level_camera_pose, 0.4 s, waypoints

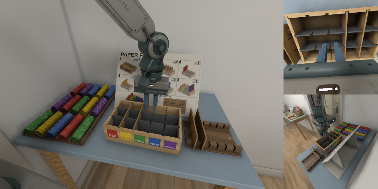R 32 300 382, 0 100 0, -97 0 23, 18. Camera 427, 0 54 84, 100 1 0
R508575346500600500403500523018

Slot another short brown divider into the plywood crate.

R549579340500600500402500519018
